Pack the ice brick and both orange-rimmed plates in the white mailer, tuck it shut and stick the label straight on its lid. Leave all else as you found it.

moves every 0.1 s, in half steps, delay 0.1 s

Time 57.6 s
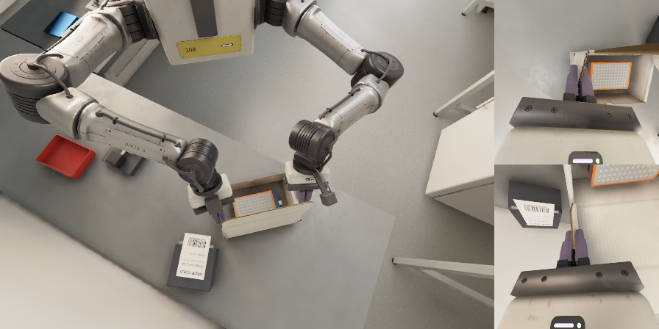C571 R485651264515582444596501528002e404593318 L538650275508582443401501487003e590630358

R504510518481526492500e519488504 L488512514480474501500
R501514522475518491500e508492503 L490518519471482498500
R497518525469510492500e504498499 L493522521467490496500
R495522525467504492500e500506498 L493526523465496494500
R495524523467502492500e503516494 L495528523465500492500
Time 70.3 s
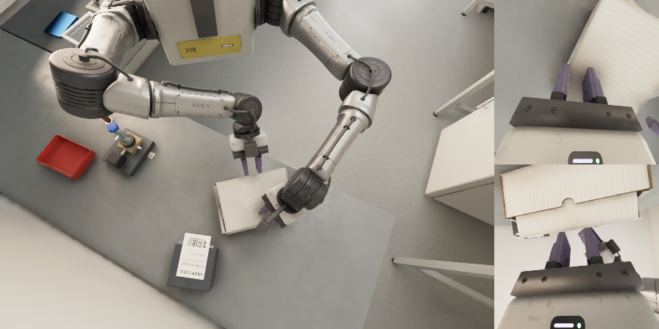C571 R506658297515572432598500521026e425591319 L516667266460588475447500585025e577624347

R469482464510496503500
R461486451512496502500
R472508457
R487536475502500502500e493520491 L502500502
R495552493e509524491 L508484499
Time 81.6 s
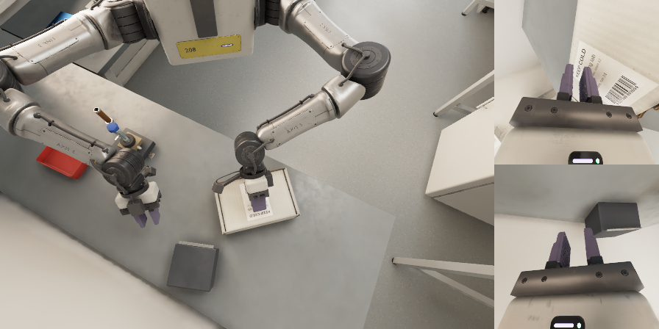C571 R434668262514577437597500523026e361604329 L511667269516571431483570569014e570612344

L504526485
L500520498
L497510506
L491500537
L482492567
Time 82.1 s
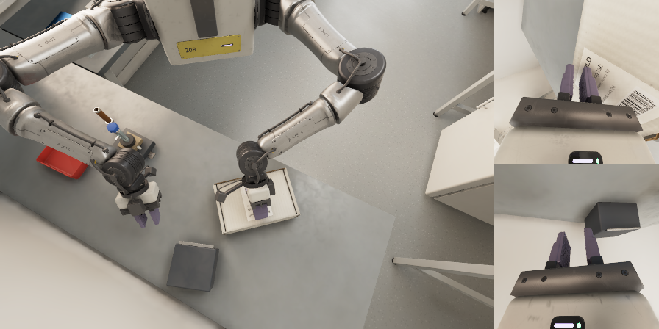C571 R434668262515577437597500523026e361604329 L511669269516570431483571568014e570613344

L487502554
L497516521e500500500
L500516500
L499510504
L490500536
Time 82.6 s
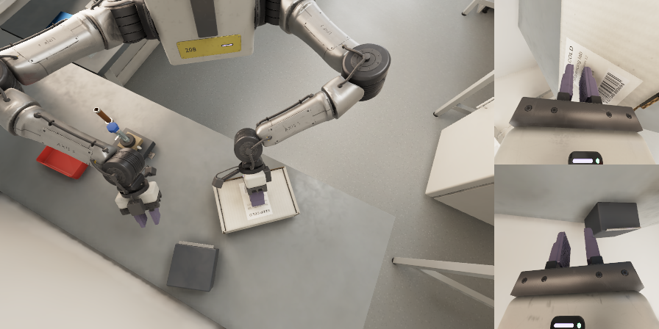C571 R435668262515577437597500523026e361604329 L510669276516570431483571568013e571612345

L484492565502500500500
L487502554
L495514521
L500516500
L500506498
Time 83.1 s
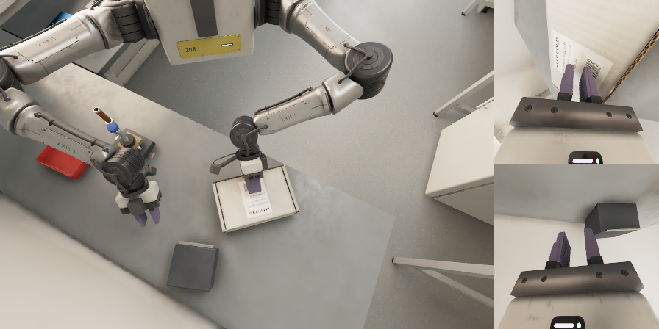C571 R435668262515577437597500523026e361604329 L507669286516571431483571569014e572612346

L498484502
L499464506
L499466506
L500484502e498484502
hold
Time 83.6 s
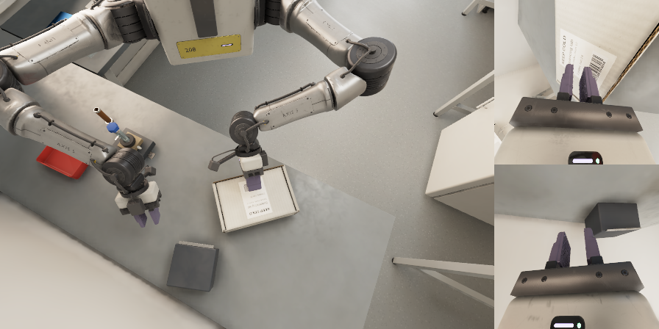C571 R434668262515577437597500523026e361604329 L507664287516571431483571569014e573609347

hold
L500502500
hold
R502500500500500500540 L499482508500500500540
R500500500500500500540 L495448525500500500540
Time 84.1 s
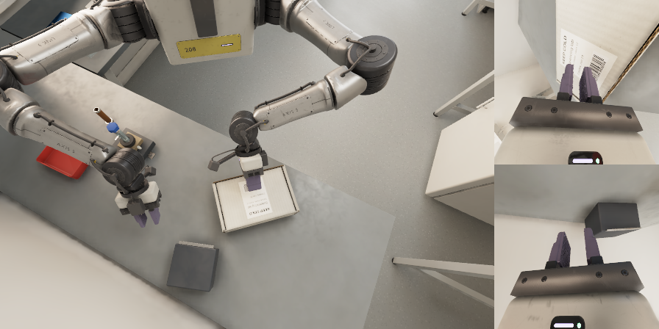C571 R434668262515577437597500523026e361604328 L507663287516571431483570569014e573607347

R500500500500500500540 L490422536500500500540
R500500500500500500540 L489414542500500500540
R500500500500500500540 L489414540500500500540e499442522
R500500500500500500540 L491414539500500500540
R500500500500500500536 L492434531500500500540
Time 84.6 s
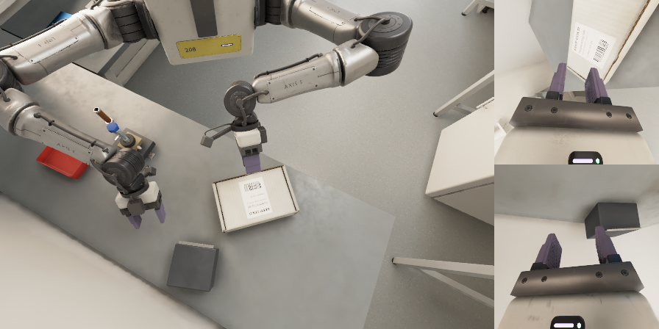C571 R434668262515577438597500523062e361604328 L505643296516571431483571569038e574597351

L496468517500500500540
L501494504500500500540
L500500498500500500533
L500500498
hold
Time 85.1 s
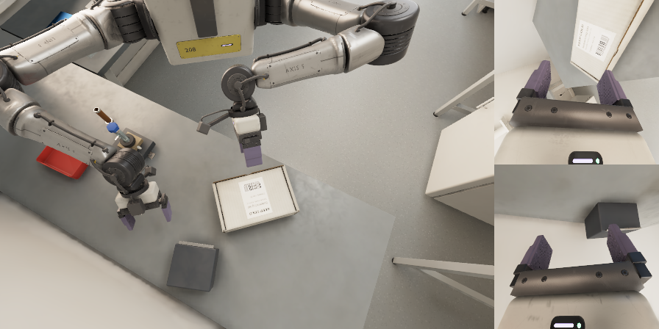C571 R434668262515577438597500523094e361604329 L504637299516571431484571569083e574592354

hold
hold
hold
hold
hold
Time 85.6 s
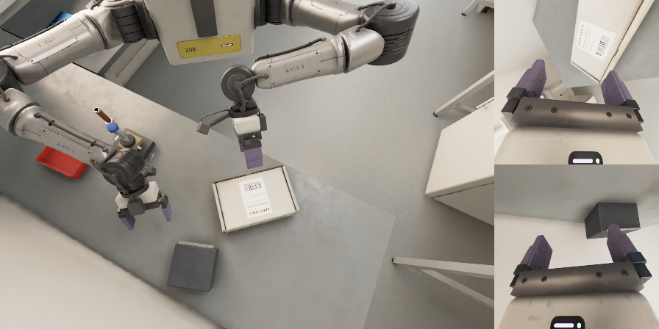C571 R434668262515577438597500523094e361604328 L504637299516571431484571569094e574592354

hold
hold
hold
hold
hold
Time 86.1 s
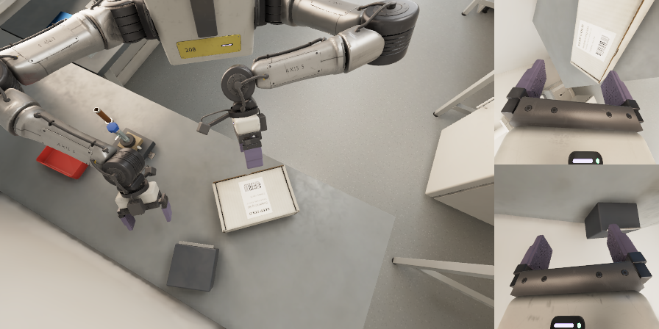C571 R434668262515577438597500523094e361604328 L504637299516571431484571569094e574592354

done
